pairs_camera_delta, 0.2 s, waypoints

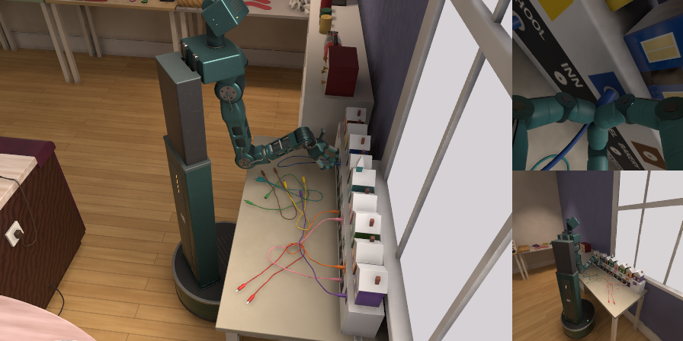R 342 -32 1800, 74 56 38, 23 33 -92, 1, tips 0 -10 137, 5 3 134, -9 5 138. Base. Camera 1309, 2 -74 -67

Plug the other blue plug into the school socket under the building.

position x=+14 y=-1 z=-4 rotation rx=-0.3 ry=+0.6 rz=-0.7 grip=+2 thumb thumb_x=+0 thumb_y=+16 thumb_z=-12 index index_x=-13 index_y=-8 index_z=-12 middle middle_x=+20 middle_y=-12 middle_z=-19 | base forward=+0 left=+0 turn_left=+0.0
